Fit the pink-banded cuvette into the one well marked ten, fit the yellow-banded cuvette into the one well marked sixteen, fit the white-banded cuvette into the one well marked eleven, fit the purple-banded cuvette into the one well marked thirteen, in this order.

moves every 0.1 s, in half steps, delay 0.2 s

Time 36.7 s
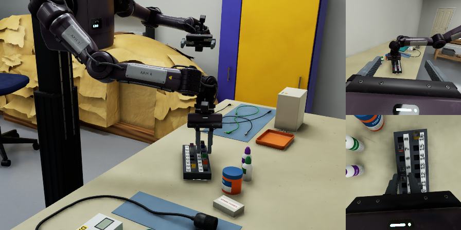C519 R529630524500595470400500500025e445563544 L526557623485508402401501515110e472539740

R496498499500500500493
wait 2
R497498500
hold
R497498500500500500493
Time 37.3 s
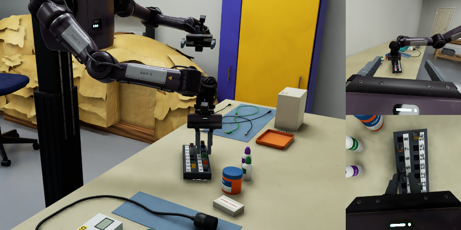C519 R529630524500595470400500500018e445563544 L526557623485508402401501515110e472539740

hold
R497498500500500500496
hold
R496498499501500498496
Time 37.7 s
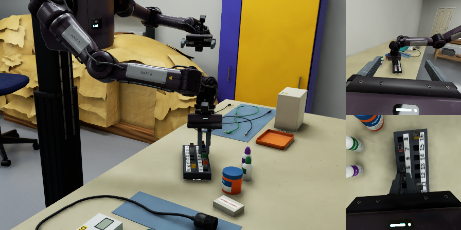C519 R529630524500595470400500501012e445563544 L526557623485508402401501515110e472539740

hold
R496498499500500500500
hold
hold
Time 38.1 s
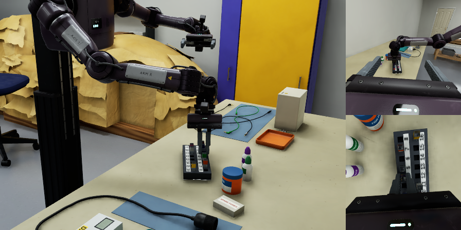C519 R529630524500595470400500501012e445563544 L526557623485508402401501515110e472539740

R497490500
R497482500
R496470499
R496462499
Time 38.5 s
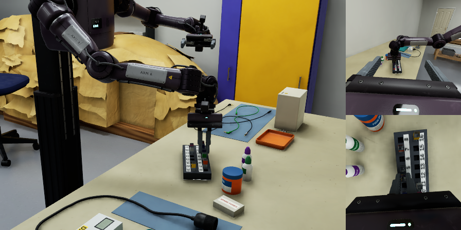C519 R529628524500595470400500500012e445563544 L526557623485508402401501515110e472539740

R493454499
R490452497
R479460488
R468474482502500501500
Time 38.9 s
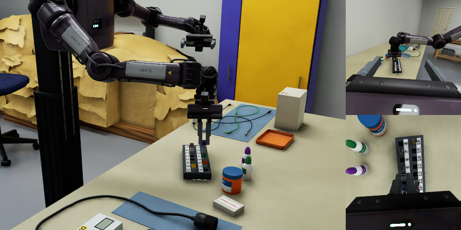C519 R528619524500595470400501500012e445564546 L526557623485508402401501515110e472539740

R460494479
R462510478
R471526482
R482534491
